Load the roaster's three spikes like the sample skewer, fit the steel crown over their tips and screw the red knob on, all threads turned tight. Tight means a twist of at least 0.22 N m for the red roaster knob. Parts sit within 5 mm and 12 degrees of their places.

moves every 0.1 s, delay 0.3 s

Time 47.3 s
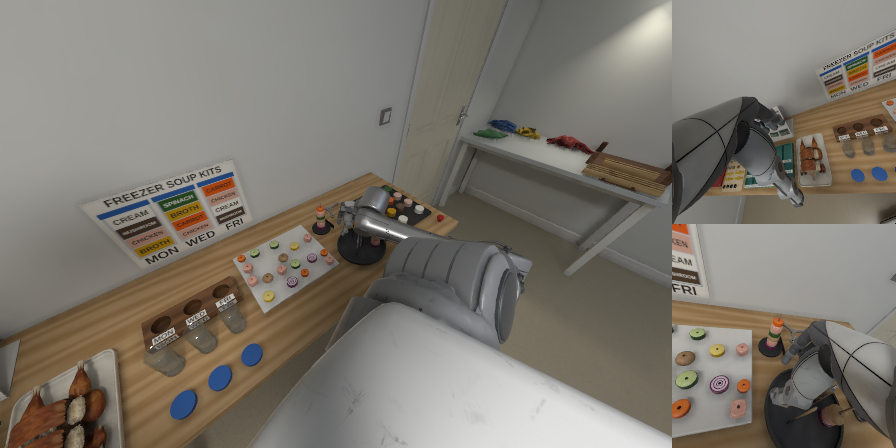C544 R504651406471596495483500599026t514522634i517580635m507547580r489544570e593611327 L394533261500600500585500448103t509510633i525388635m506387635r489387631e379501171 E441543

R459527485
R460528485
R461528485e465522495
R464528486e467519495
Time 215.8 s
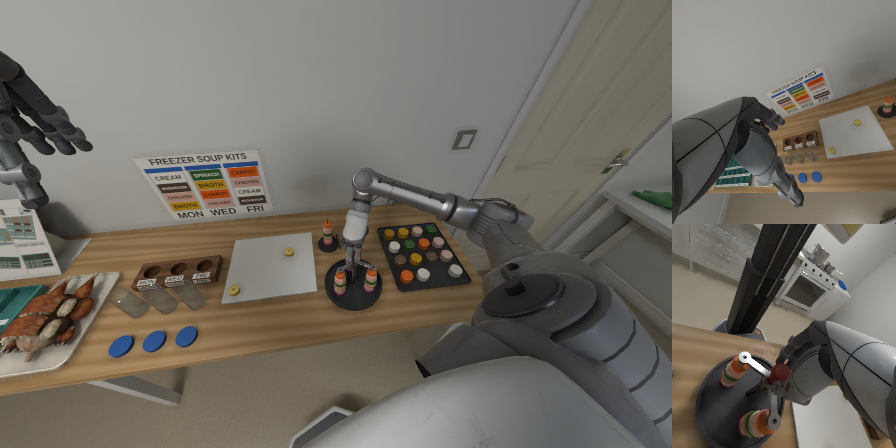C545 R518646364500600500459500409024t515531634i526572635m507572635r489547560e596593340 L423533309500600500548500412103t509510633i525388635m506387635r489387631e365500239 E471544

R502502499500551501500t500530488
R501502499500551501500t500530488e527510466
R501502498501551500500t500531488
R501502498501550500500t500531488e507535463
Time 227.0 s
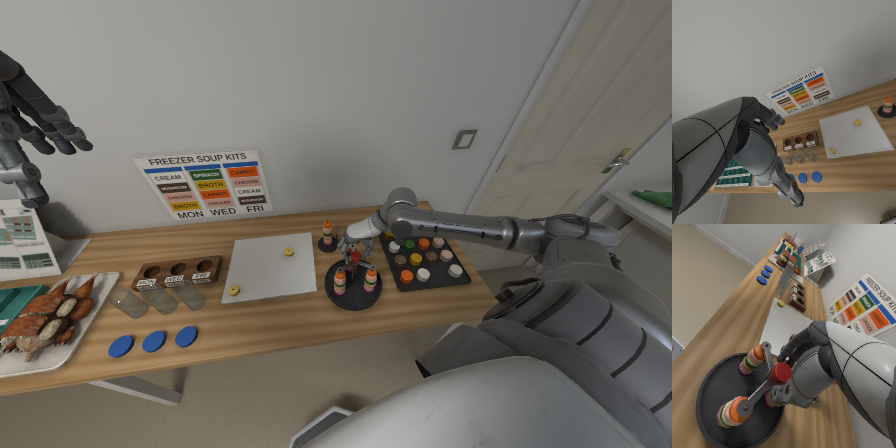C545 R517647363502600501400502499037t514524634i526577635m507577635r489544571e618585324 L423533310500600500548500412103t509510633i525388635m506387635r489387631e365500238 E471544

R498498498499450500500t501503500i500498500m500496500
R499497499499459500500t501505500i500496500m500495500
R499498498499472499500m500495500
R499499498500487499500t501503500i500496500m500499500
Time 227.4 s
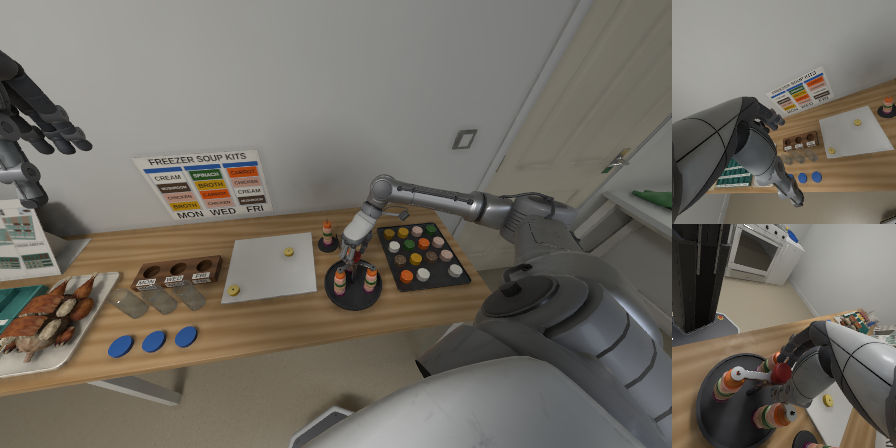C545 R517647363500600501431501428037t514524634i526577635m507577635r489544571e605585337 L423533309500600500548500412103t509510633i525388635m506387635r489387631e365500238 E471544

R500499498500504499500t500504499i499499500m500498499
R501499498500519499500t501511497i499497499m500495498r500500497
R501499498500534500500t501516496i499495499m500493498
R501499499500546500500t501516496i499494499m500493498r500500497
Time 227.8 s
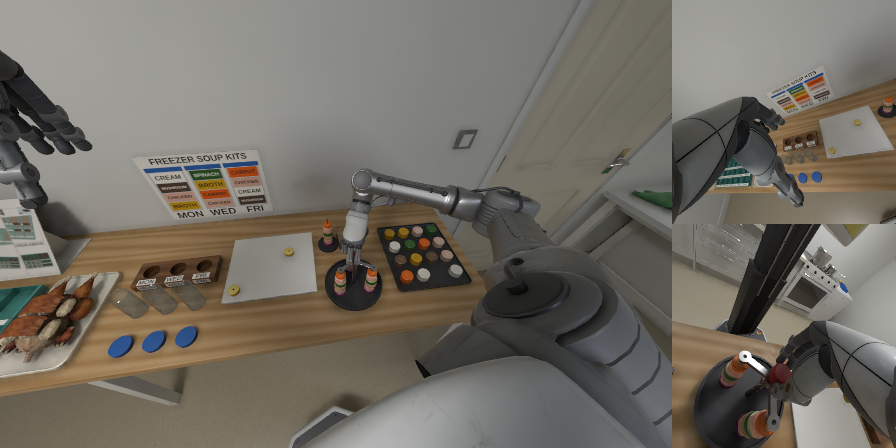C545 R517647363499600500466500406029t515528634i526573635m507573636r489544571e596586343 L423533309500600500548500412103t509510633i525388635m506387635r489387631e365500238 E471544

R501499498500552500500t501517495i499493498m500492497r500500497
R501499498501554501500t501517495r500500497
R501500498501555501500t501518495i499491498m499490497r500500497
R500499498501554501500t501516496i499492498m499491497r500501497e525508469
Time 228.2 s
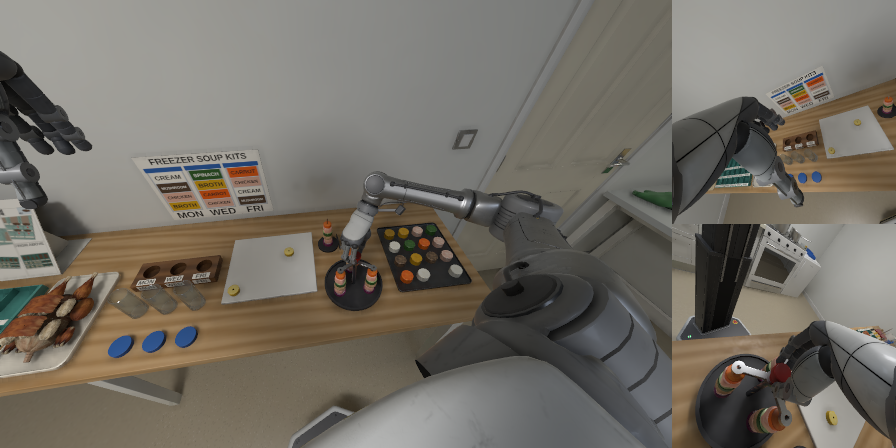C545 R517647363501600500428500430026t515530634i526573635m507572635r489544568e605585336 L423533309500600500548500412103t509510633i525388635m506387635r489387631e365500238 E471544

R499499498501553501500t501515496r500501497
R499499498501554501500t500515496r500501497e503551464
R499499498501554501500t500514497i499494499m500493498
R499499498501555501500t500513497r500501498
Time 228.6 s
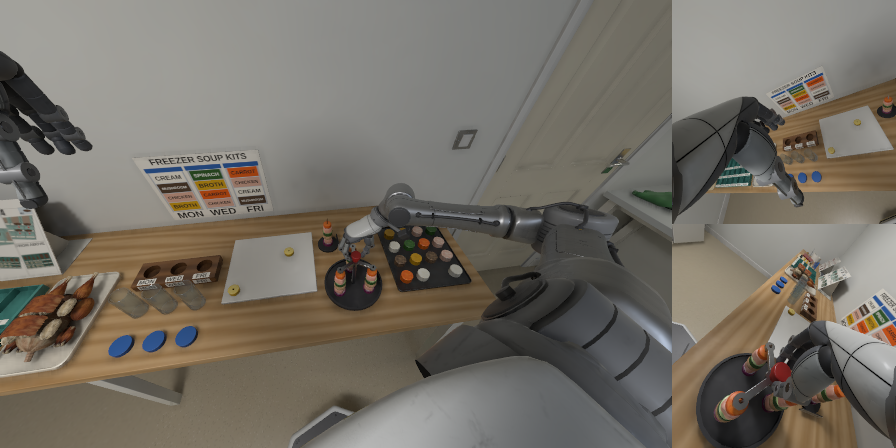C545 R518647364501600500400501502026t515530634i526573635m506572635r489544564e618584324 L423533309500600500548500412103t509510633i525388635m506387635r489387631e365500239 E471544

R499499499501555500500t500512497i499495499
R499499499501555499500t500511497m500494498r500502499
R499499499501550499500t500506498i500498499m500497499r500501500
R499499499501542499500t500501500i501500500m499500500r500499501
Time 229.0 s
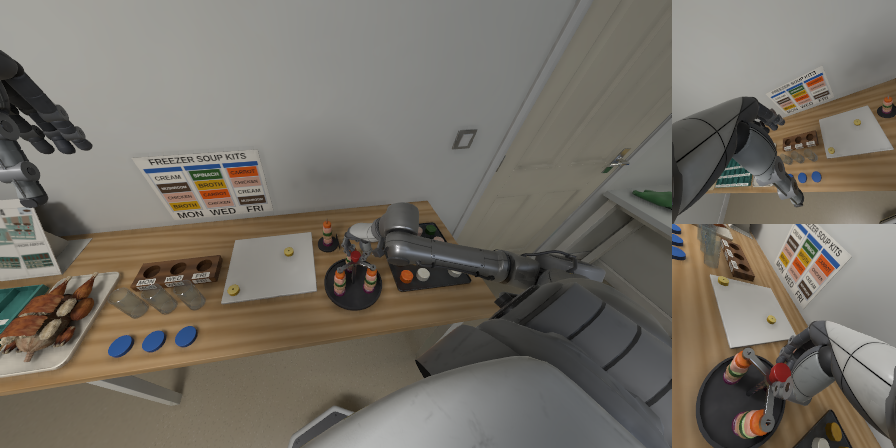C545 R517646364500600499432500573026t515530634i526573635m506571635r489545561e615607310 L423533310500600500548500412103t509510633i525388635m506387635r489387631e365500239 E471544

R499499499501528499500t500501500i500501500m500501500
R499498499500513499500t500501500i500501500m500501500
R500499499t500500499i499502500m500501500
Ri500502500m500502500
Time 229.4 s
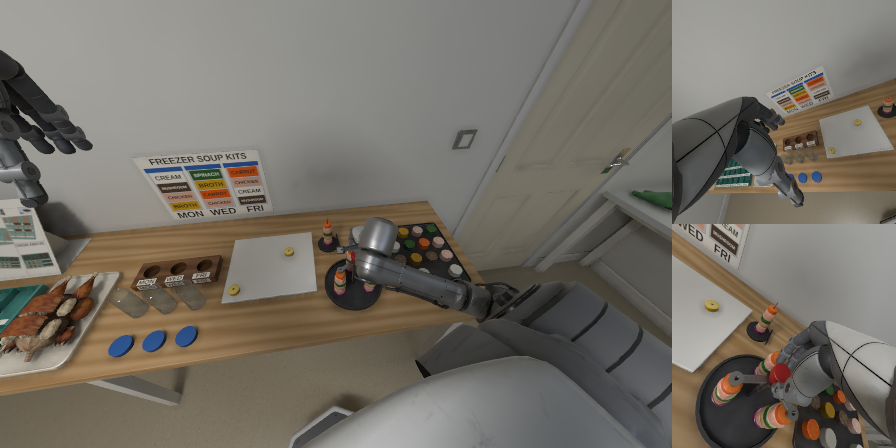C545 R518647364499600500497500600028t515528634i526572635m506571635r489546561e595628306 L423533310500600500548500412103t509510633i525388635m506387635r489387631e365500239 E471544

Rt500497500i500504500m500504500
Ri500502500
R500499499501493500500
R500499499500480500500r500499504
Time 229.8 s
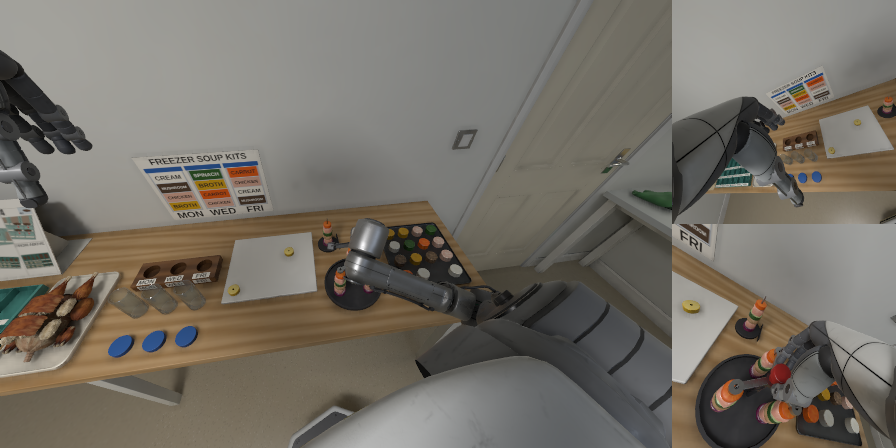C545 R517646364500600500508500600031t515527634i526574635m506573635r489545561e590631306 L423533309500600500548500412103t509510633i525388635m506387635r489387631e365500239 E471544

R501499499500467500500r500499506
R502500499500455500500m501500500r500499506e551458505
R501499498500448501500r500499506
R501499498500446501500
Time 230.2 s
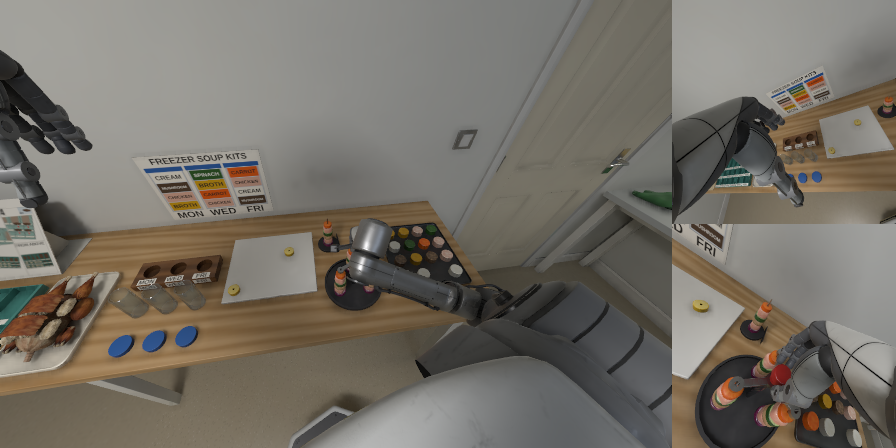C545 R517646364500600500495500600036t514524634i526577635m506577636r489545562e595628306 L423533309500600500548500412103t509510633i525388635m506387635r489387631e365500239 E471544

R501499499499446502500r500500503
R500498499499446502500
R500497500499447501500e504435539
R501498501499447501500
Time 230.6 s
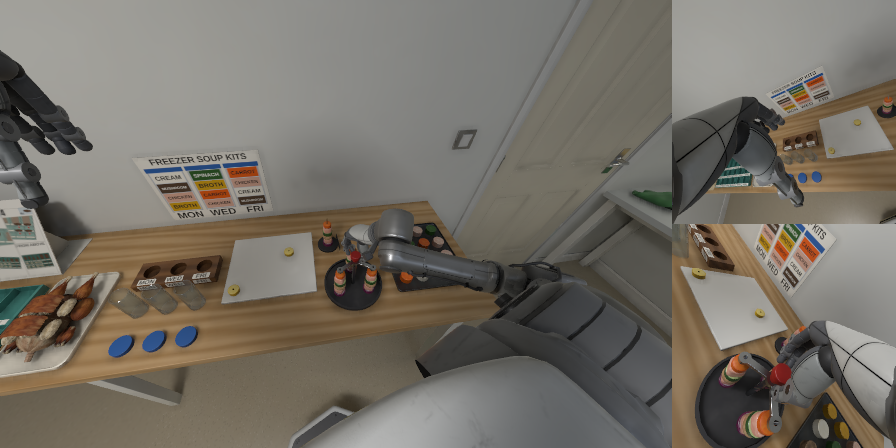C545 R517647363502600500430501572036t514524634i526576635m507577636r489543570e614608311 L423533309500600500548500412103t509510633i525388635m506387635r489387631e365500239 E471544

R500497500499446501500e479477534
R499496499499446501500
R499497498499446501500
R498497498499446500500
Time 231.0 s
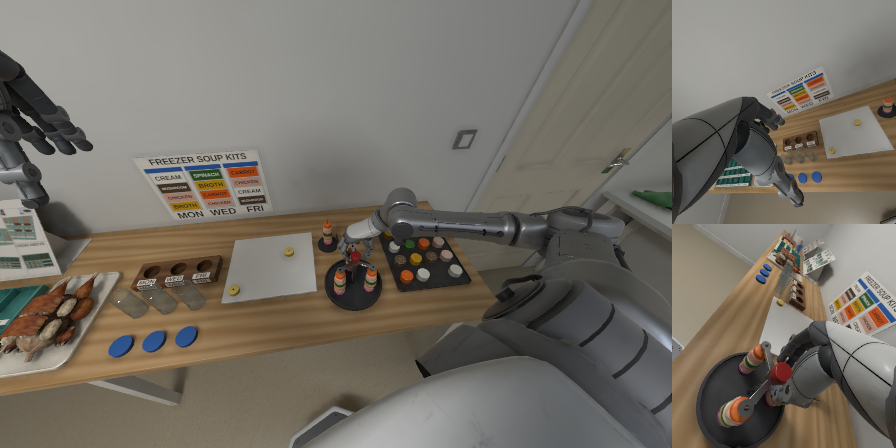C545 R518648364502600500400502500036t514524634i526576635m507577636r489544571e618581325 L423533310500600500548500412103t509510633i525388635m506387635r489387631e365500239 E471544

R498497498499450500500t501504500i500498500m500496500
R498498498499459499500t501505500i500496500m500495500
R499499498499472499500t501505500m500495500
R500498498500487499500i500496500m500500499
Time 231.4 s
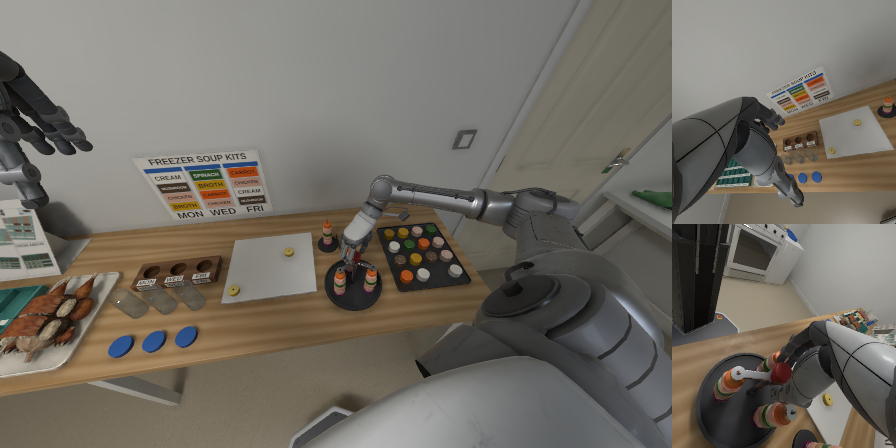C545 R517647364500600501430501429036t514524634i526576635m507577635r489544571e605582338 L423533309500600500548500412103t509510633i525388635m506387635r489387631e365500238 E471544

R501499498500503499500t500508498i499497499m500496498r500500499
R501499498500519500500t501517495i499494498m499492497r500500497
R500499498500534500500t502521494i499492498m499490497
R501499498500546500500t501519494r500500497
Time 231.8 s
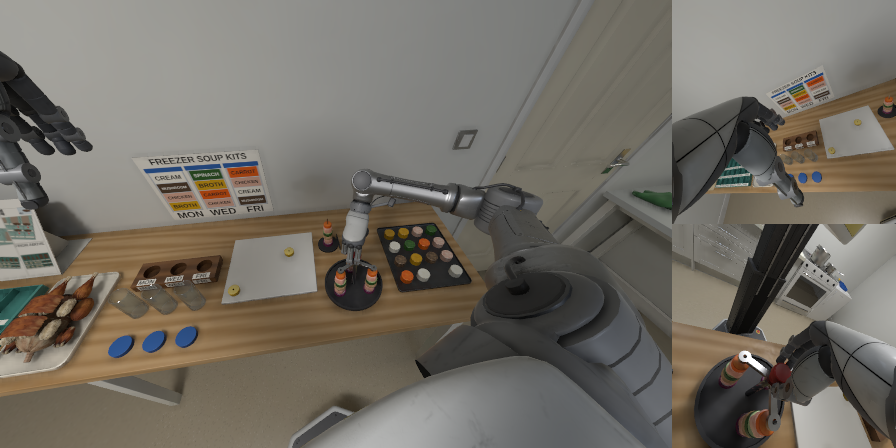C545 R518647363499600500465500406029t515528634i526574635m507573636r489544571e596584343 L423533309500600500548500412103t509510633i525388635m506387635r489387631e365500238 E471544

R500499498500552500500t501519494i499492498m500491497r500500497
R500499498500554501500t501518495r500500497
R500499498501554501500t501516495r500500497
R500499498501554501500t501516496i499493499m500492498r500501497
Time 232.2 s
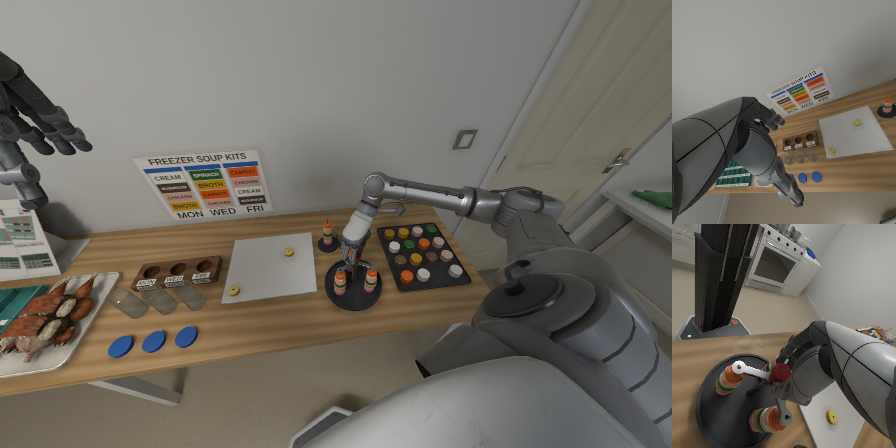C545 R517647363501600500428501430026t515530634i526573635m506572635r489544568e605583337 L423533309500600500548500412103t509510633i525388635m506387635r489387631e365500238 E471544

R499499498501554501500t501515496r500501497
R499499498501554501500t500515497r500501497e506550465
R499499498501554501500t500514497i499494499m500493498
R499499498501554501500t500512497i499496499m500495498r500501498
